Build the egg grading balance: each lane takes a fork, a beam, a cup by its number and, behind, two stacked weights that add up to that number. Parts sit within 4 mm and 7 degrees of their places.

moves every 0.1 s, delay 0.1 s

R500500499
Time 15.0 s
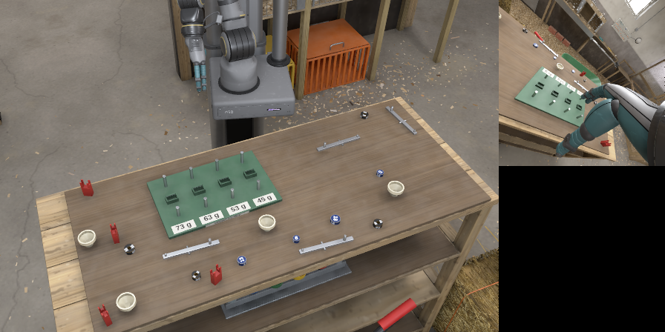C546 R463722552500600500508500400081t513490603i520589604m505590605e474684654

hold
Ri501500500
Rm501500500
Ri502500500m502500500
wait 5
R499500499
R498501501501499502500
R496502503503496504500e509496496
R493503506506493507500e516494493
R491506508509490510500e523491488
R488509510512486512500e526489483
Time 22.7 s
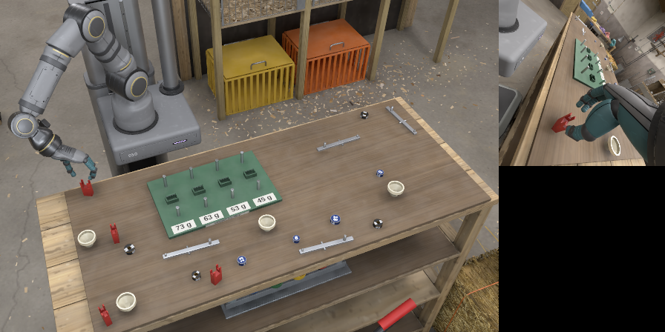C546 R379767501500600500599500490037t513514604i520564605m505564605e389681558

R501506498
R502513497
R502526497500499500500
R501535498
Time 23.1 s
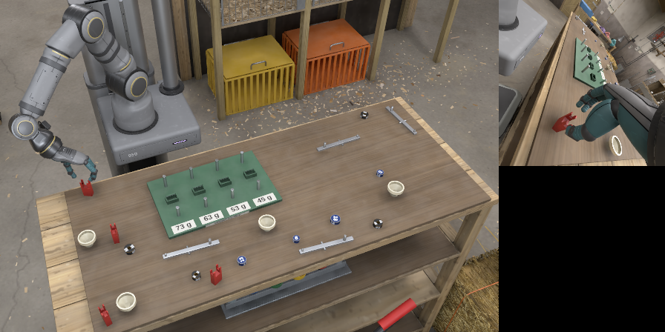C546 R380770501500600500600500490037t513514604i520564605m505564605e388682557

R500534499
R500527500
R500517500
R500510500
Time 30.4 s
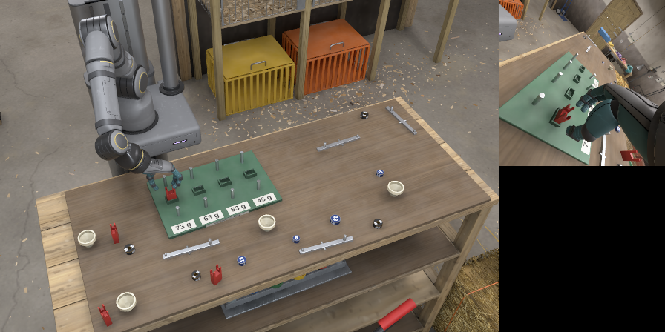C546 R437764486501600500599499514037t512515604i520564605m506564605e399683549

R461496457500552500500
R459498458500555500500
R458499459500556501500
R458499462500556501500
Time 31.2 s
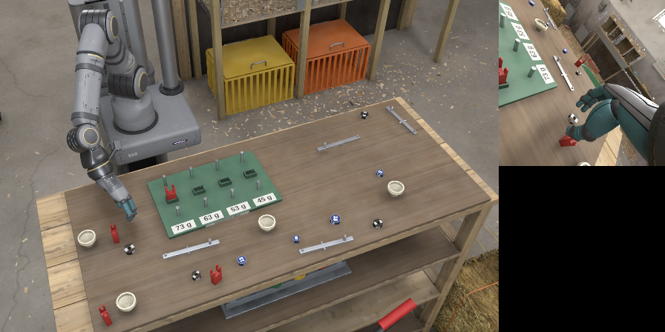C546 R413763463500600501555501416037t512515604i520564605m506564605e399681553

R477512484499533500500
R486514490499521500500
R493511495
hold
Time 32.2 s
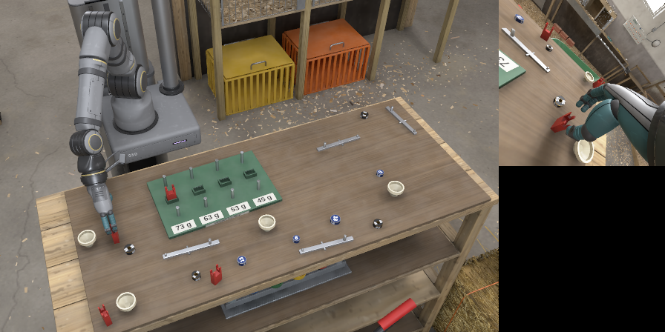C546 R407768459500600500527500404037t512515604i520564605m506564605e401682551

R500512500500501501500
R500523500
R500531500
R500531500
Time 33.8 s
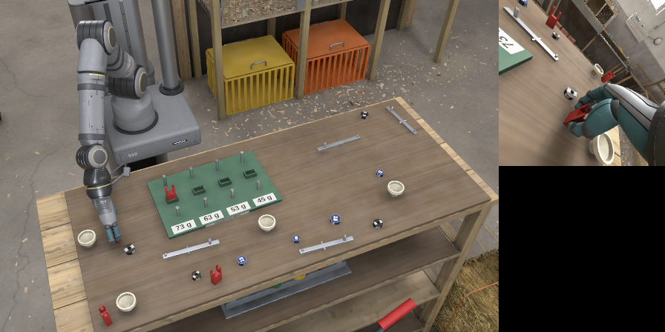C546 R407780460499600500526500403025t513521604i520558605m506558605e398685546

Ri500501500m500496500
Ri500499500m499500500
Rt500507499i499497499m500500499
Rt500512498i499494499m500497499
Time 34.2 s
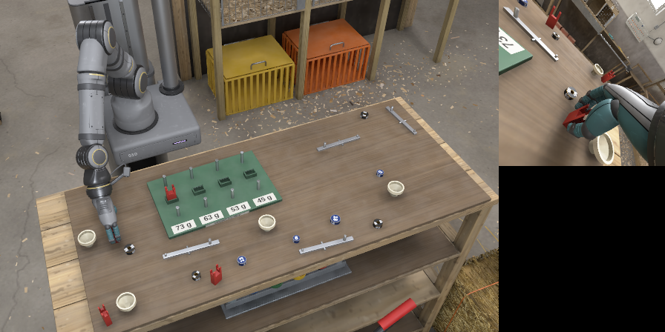C546 R407780460499600500526500403024t513521604i520557605m505557605e398685546

Rt501514497i499493499m500494498
Rt501512497
Rt501512497i499492498m499492497
hold
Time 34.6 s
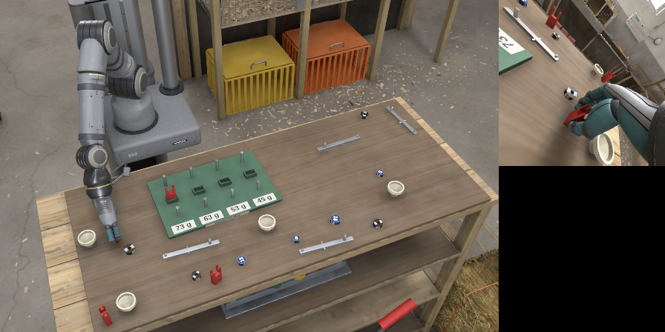C546 R407780460499600500526500403021t513522604i520556605m505556605e398685546

hold
R501493500500499499500t501513497m500493498
R504484501500496499500t501511497i500494498m500494498
R513469505500487500500t501509498i500495499m500495499
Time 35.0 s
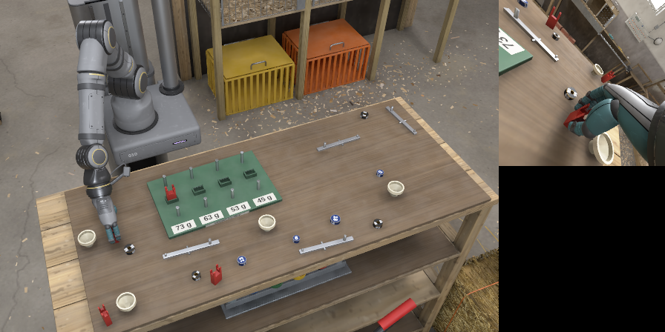C546 R408778460500600500528500404021t513522604i520555605m505555605e398684546

R524457509500477500500
R536448516500465500500
R545445522500456500500
R552453528500451499500t501511498
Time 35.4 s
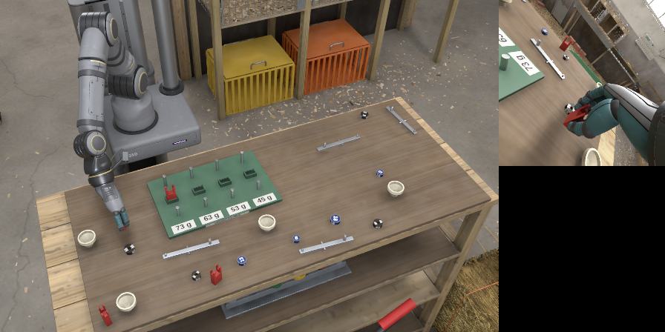C546 R416765463500600500553500415022t513521604i520556605m505555605e399681553

R556464533500448499500t501512497i499494498m500494498
R558478537501447499500t501514496i499493498m500493497
R559489541501446499500
R559497545501446499500
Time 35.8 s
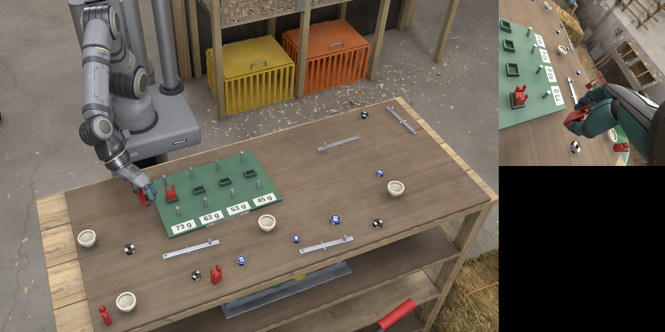C546 R433756474500600500589500455021t513522604i520555605m505555605e400680555

R558504548501446499500
R557514552501447500500
R554525553500449500500
R546534549500455500500
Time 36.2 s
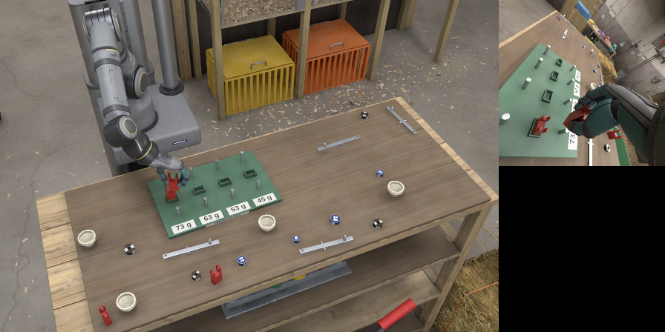C546 R451759489500600500600500509021t513522604i520555605m505555605e402682551

R535539541501464499500t500509498i499495499m500496499
R522535527501476499500
R512527516
R505516507m500495498
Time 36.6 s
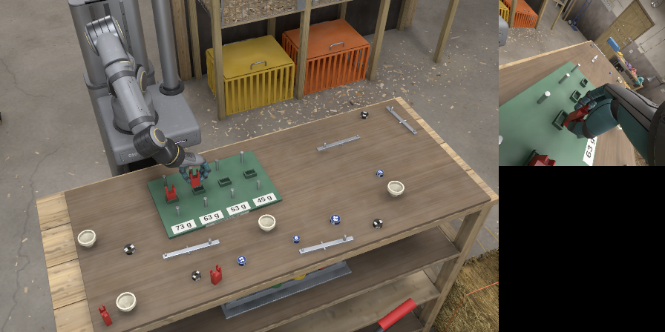C546 R460770499500600501592500540022t513521604i520556605m505556605e404685545

hold
hold
hold
hold
hold
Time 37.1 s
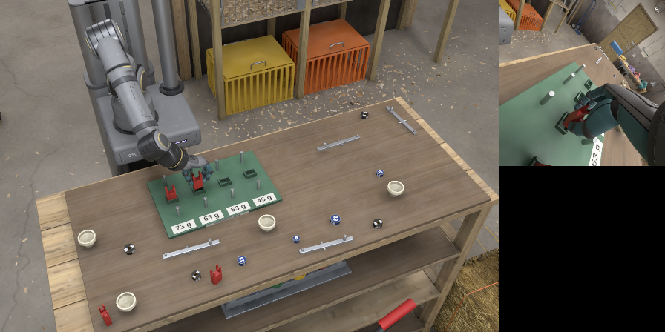C546 R460772500500600501591499541022t513521604i520555605m505555605e404685544

R500502499500499500500
R500504499
R500506499
R500507499
R500507500
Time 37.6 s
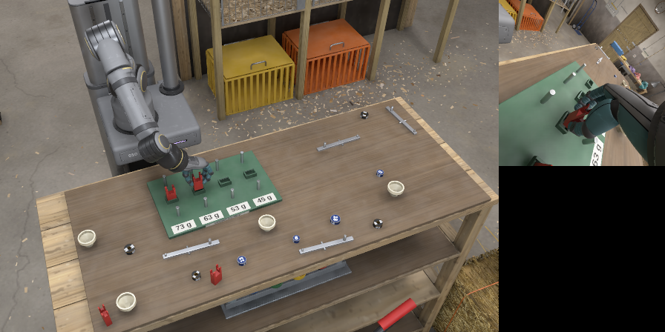C546 R460774500500600501591499542022t513521604i520555605m505555605e404686543

R500507500
R500507500
R499508500
R499508500
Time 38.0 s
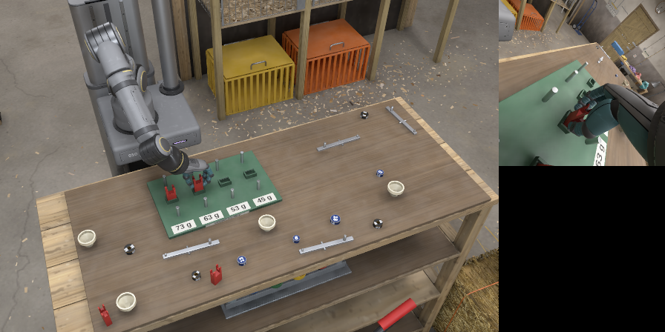C546 R461776500500600501591499542022t513521604i520555605m505555605e404687542

R499507500
hold
hold
Rt502510498
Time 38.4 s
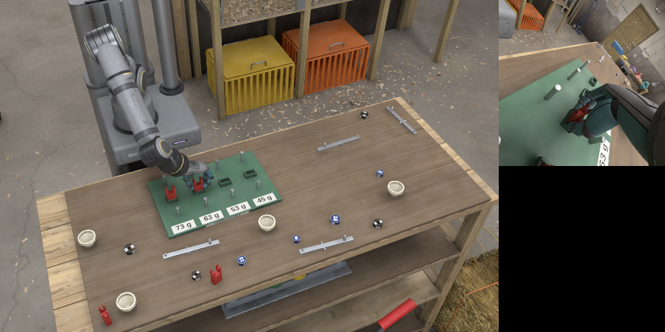C546 R460778500500600501591499542021t513521604i520555605m506555605e404687541

Rt502511497i499494498
R500500499t502513497m500494498
hold
Rt501505499i499497499m500497499
Rt500499500i500500501m499500500
Ri500501500m500501500
Rt500498500i500502500m500502500
R499499499t500498500i500502500m500503500
Rt500496500i500504500m500504500
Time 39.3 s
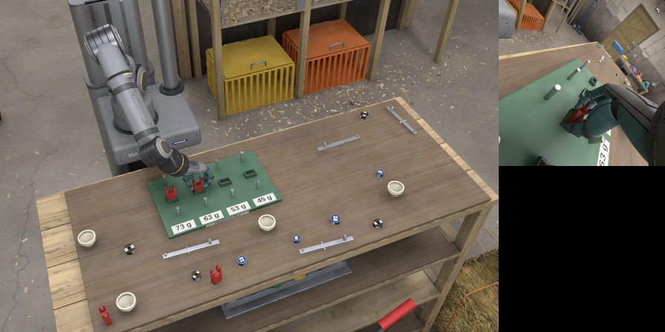C546 R461778500500600501591499542026t513519605i520558605m505557605e404687541

R500494500t500494500i500507500m500507500
R500487500t500496500
R500475498500502500500
R500464494500505500500t500503500i500498500m500499500
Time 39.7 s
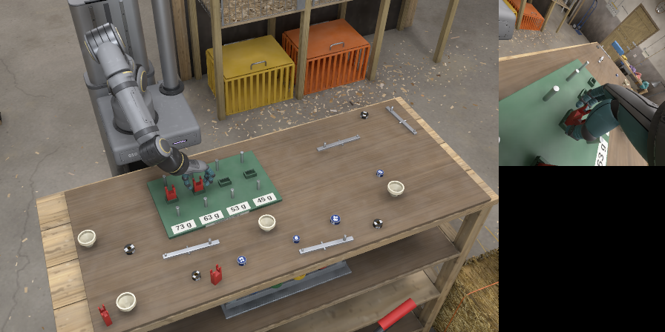C546 R461775500500600501591499542037t513515605i520564605m506564605e404686543

R500464484500515500500t500506500i500495500m500495500
R501472473500527500500i500494500
R502483461500539500500t499501500i500499500m500499500
R502492452499547500500t500505499i499497499m500498499
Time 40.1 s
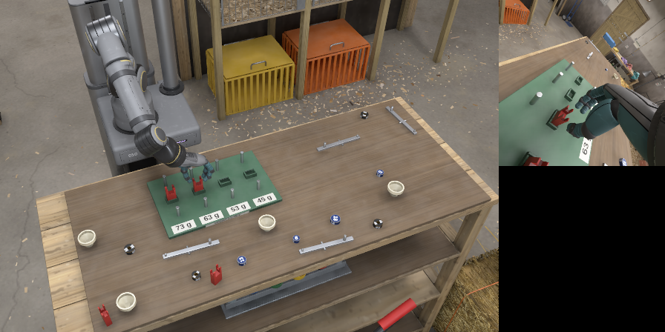C546 R461765494500600501598500521027t513520605i520559605m505560605e404684547

R502496448499551500500t499500500i500499500m500499500
R502498446499554500500t500505499i500496499m500497499
R502499445499555500500t500508498i500495499m500495499
R502500445499555500500t500499500i500500501m500500501
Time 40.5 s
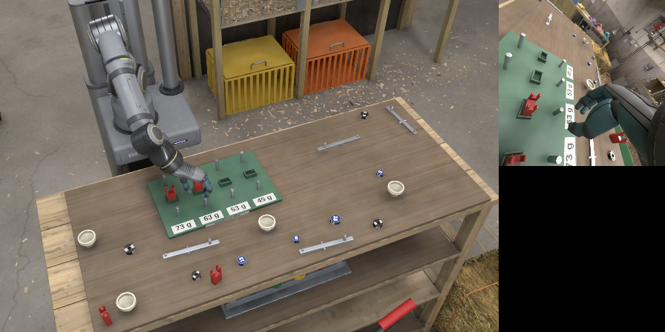C546 R462764478499600501595501467021t513524604i520556605m505557604e406684547

R503505445499555500500t500497501i500502501m500501501
R503511445499555500500
R503522448499552500500
R503531452498547500500
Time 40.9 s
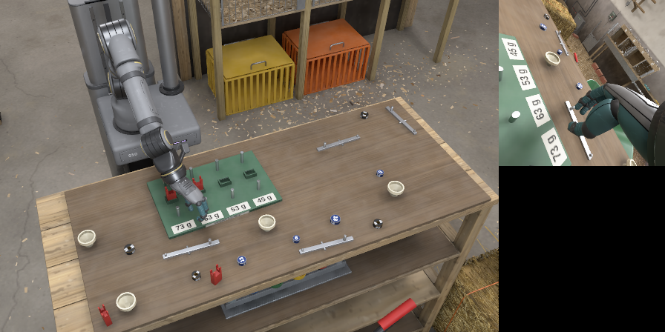C546 R462767462500600502562502421025t513521605i520558606m505558605e415687544

R503533463498536500500
R502528476498524500500
R501518487m500499500
hold
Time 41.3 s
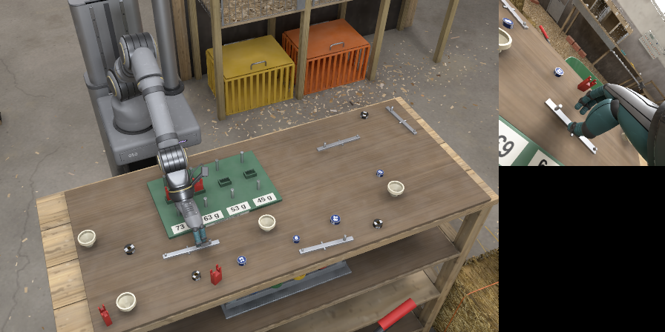C546 R463777452500600501533501406025t513520605i520558606m505558605e426693541

R499505498
hold
R499501500
hold
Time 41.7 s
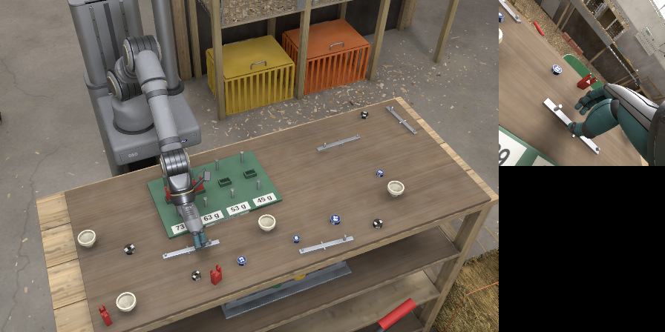C546 R463777452500600500533500405025t513520605i520558606m505557605e427693540

hold
R499502500
R499505500499501500500
R499512501
R500518500
R500520500
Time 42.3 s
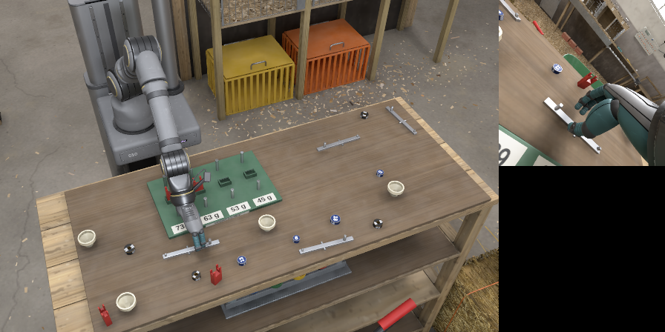C546 R463779452500600500532500405025t513520605i520558606m505557605e428694540

R500516500
R500511500
R499507500
hold
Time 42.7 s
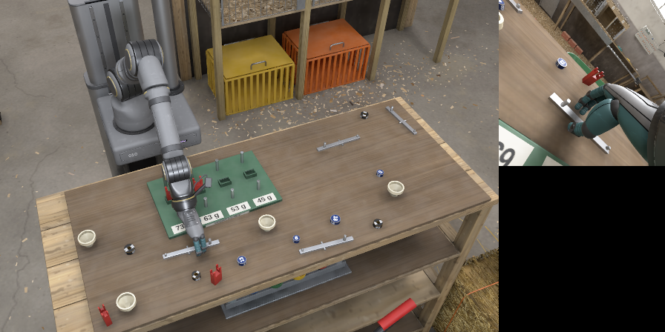C546 R463784452500600499532499405025t513520605i520558606m505557605e429696538

R499502500
Rt500502500i500498500m500498500
Rt500505500i500494500m500495500
Rm500495500
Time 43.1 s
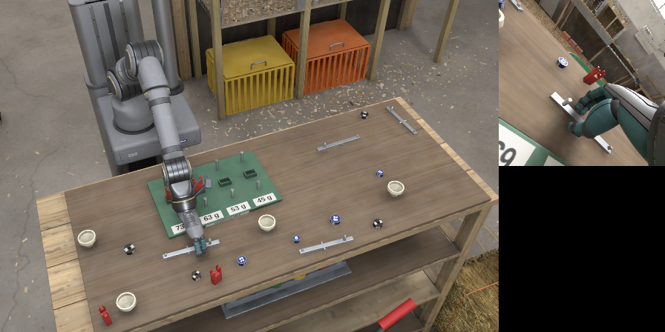C546 R463784452500600499532499405021t513521605i520555606m505554606e429696538

Rt500506500i500494500m500494500
Rt500507500i500494500m500494500
Ri500494500m500494500
Rt500509499i500493499m500494499
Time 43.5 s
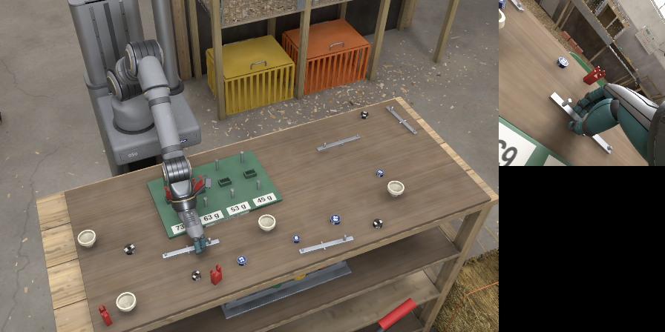C546 R463784452500600500532500405014t513523606i520549606m505549606e429696538

Rt500510499i500493500m500494500
Rt500511499m500495500
Rt501511497i499498499m500498499
Rt501519494i498495497m499496496
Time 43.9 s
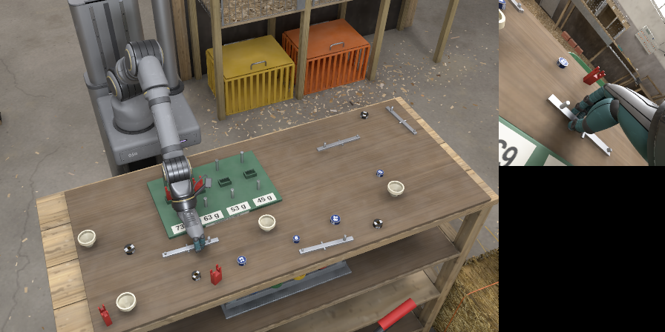C546 R463784452500600500532500405009t513524606i520545606m506545606e429696538

Rt502525490i497492495m499493494
Rm499492495
Rt502524491i498490496m499491496
hold
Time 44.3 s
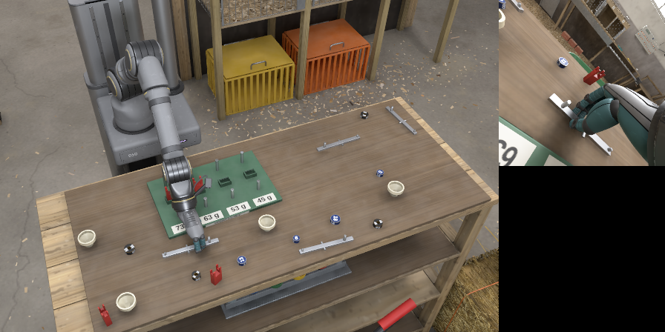C546 R463784452500600500532500405007t512526605i520545605m505546605e429696538

hold
Rm500490495
hold
hold
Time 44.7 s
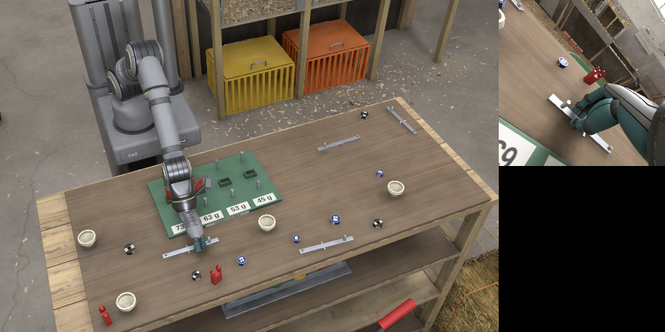C546 R463784452500600500532500405007t512526605i521545605m507546605e429696538

R499495501500498500500
R499486504500495500500
R498469515500486500500
R497454529500475500500
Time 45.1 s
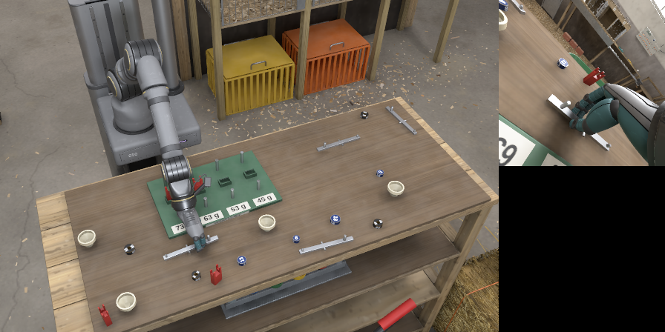C546 R463782453500600500536500407006t512526605i521545605m507546605e426694539

R495443544500463500500t504523492
R495441554500454500500
R495450561500448500500
R495463564499445500500
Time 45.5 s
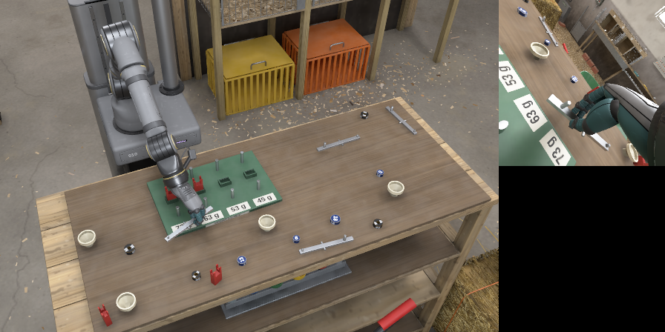C546 R461764470500600500575500434006t513526605i521545605m507546605e410684547

R495478565499443500500e479487526
R496489565500443499500
R496495565501443499500
R496498564501445499500m497489494
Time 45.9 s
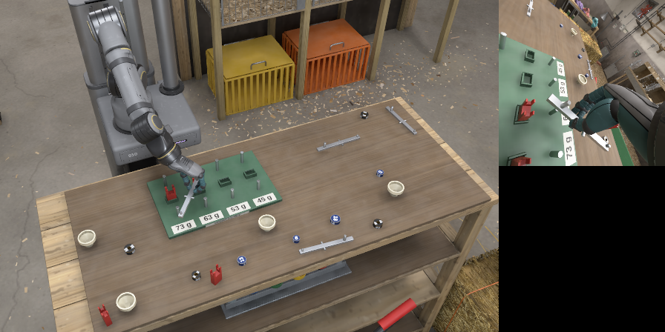C546 R460760490499600499599500486006t513526605i521545605m507546605e404681555

R495502559501448499500
R495507552501455499500
R496512538501467499500
R498514524501479499500
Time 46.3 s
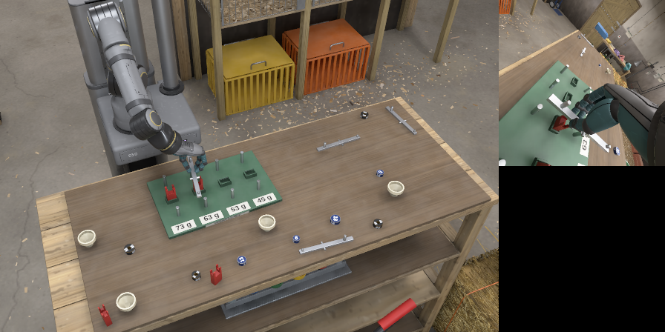C546 R458762503500600499596500527006t513526605i521545605m507546605e404680557

R499512512501489500500
hold
Rt505523492
hold
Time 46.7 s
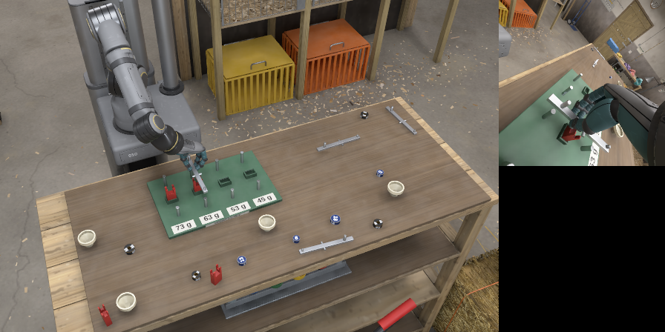C546 R458765507501600499593500536007t513526605i521545605m507546605e404680555

hold
hold
R500502500498500500500
R500504500497500499500
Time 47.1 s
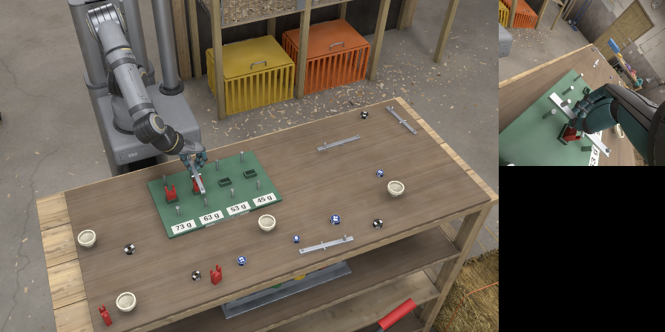C546 R458765507500600499593500536007t514526605i521545605m506545605e404680555

R500506500
R500507500
R500507500499500500500
R500507499
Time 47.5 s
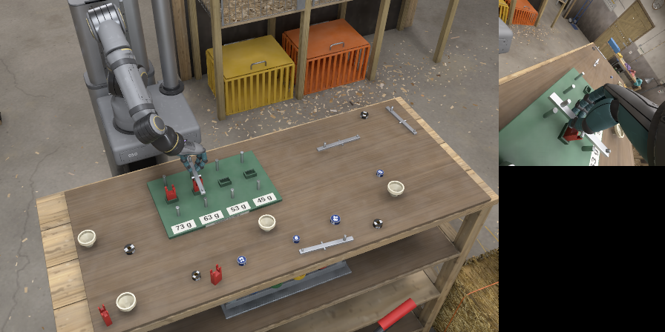C546 R458767507501600497593500536007t514526605i521545605m506545605e404680555

R500508500
R500508500t502523492m498490495
R500508500
R500507499
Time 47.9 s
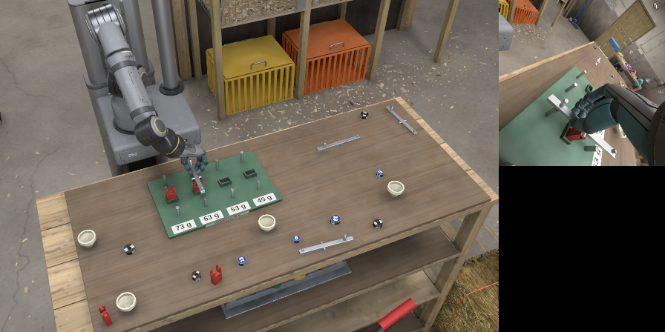C546 R459769507501600496593500536006t514526605i521545606m506545605e404681554

R500499499
hold
hold
hold
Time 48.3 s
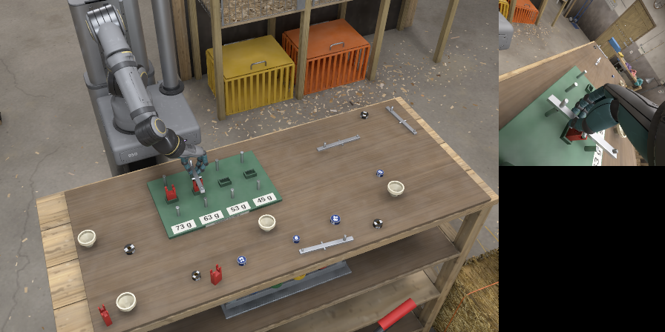C546 R459769507501600496593501536007t514526606i521545606m506545605e404681554

hold
hold
R499497500
R499495500
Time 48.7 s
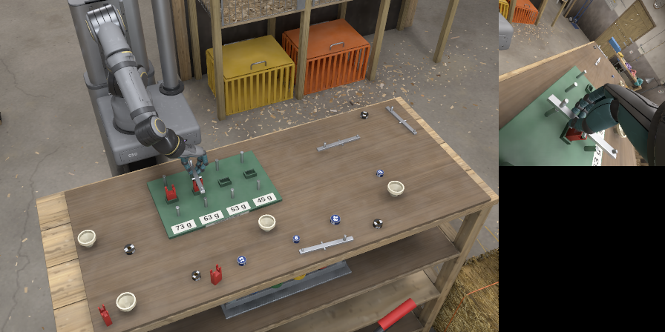C546 R459769507501600496593501536007t514526606i521545606m506545605e404681554

R499492500
R500491499t501523491i496489495m499491495
R500493499
hold
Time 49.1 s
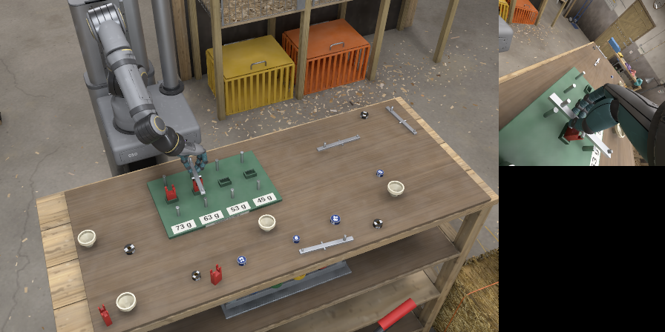C546 R459767507501600496593500536006t514526605i520545605m506545605e404680556

hold
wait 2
R500500500501499500500
R500500499504496500500
R500502499505495500500
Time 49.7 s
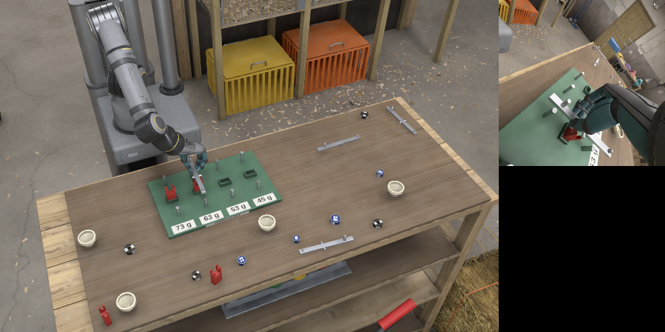C546 R459766507501600497593500537006t513526605i520545605m507545605e404680555

R499505499
R499507499
R499508500
R500508500
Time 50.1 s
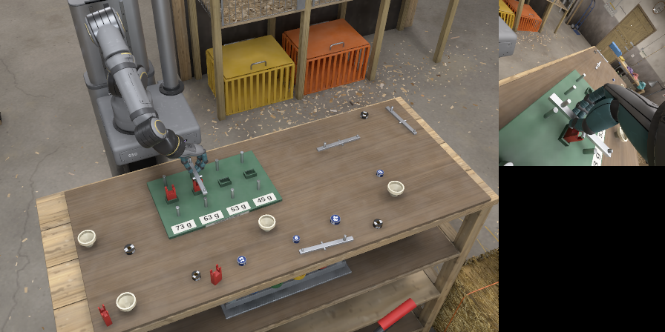C546 R459768507501600501591499540006t513526605i520545605m507545605e403682552

R500508500
R500507500
R499505499
R499503499
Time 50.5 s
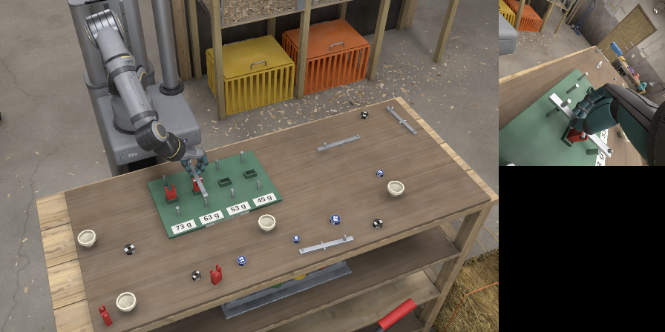C546 R459770507501600501591499540006t513526605i520545605m507545605e403682550

hold
hold
hold
R500499500t500513497i499494498m499495498
Rt500501500i500499500m500499500
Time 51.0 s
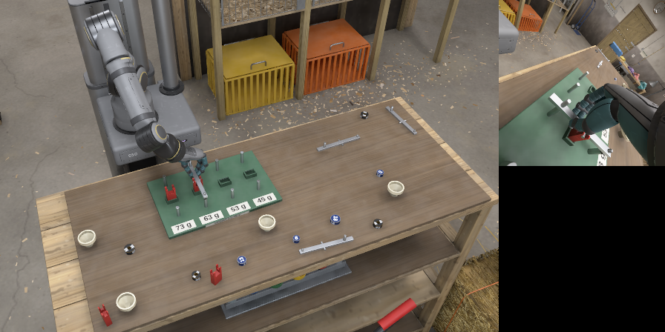C546 R459771507501600501591499540006t513526605i520545605m507545605e403682550

Rt500499500i500501500m500501500
Rt500499500i500502500m500502500
Rt500499499i500502499m500502499
R500498499t500498500i500503500m500503500
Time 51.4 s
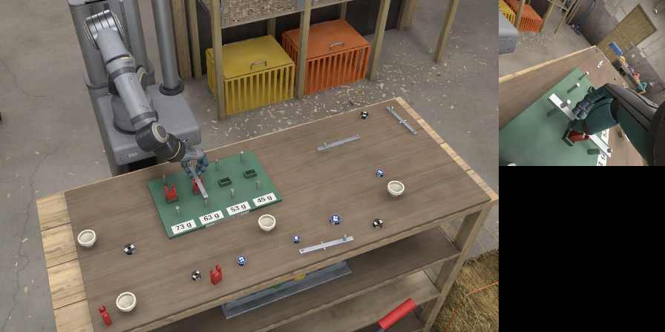C546 R459771507501600501591499540011t513523606i520547606m507547605e403682550

R500492499t500494499i500509500m500509500
R500485497t500495499i500510500m499510500
R502479486499505500500t500498499
R505477473498511499500t500503500i500502500m499502500
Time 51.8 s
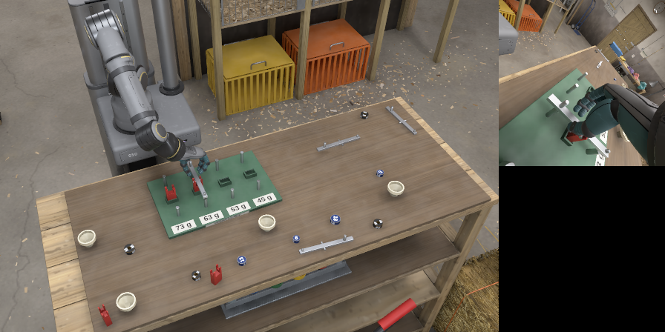C546 R459768506501600501591499540024t513519605i520555605m506555605e403682552

R510481453497520499500t500501500i500502500m500502500
R514488437496527499500m500502500
R516495425495531499500i500502500
R517498418495534499500
